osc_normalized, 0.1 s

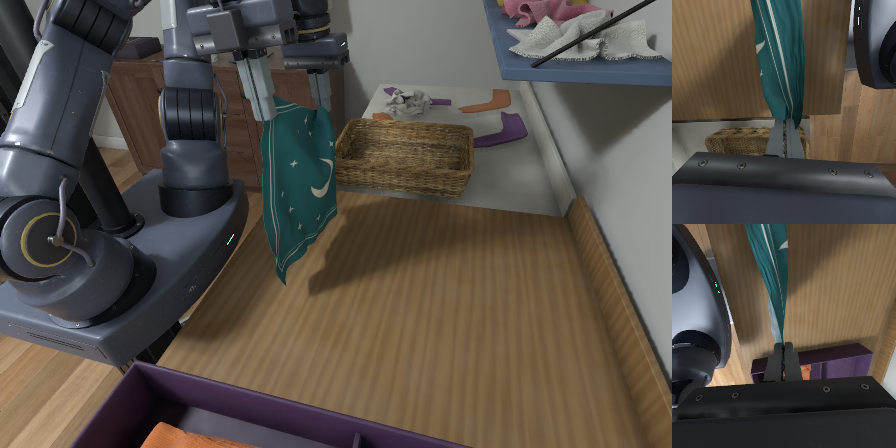R 348 -14 345, 13 -6 -99, 99 0 13, 2. L 347 225 261, 10 0 -100, -98 17 -9, 2. Base. Camera 566 -424 515, -24 74 -62, 96 27 -4

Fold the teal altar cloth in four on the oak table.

[0.008, -0.033, -0.021, 0.016, 0.012, -0.005, 1.00, 0.005, -0.030, -0.019, -0.010, 0.005, -0.001, 0.97, 0.000, 0.000, 0.000]
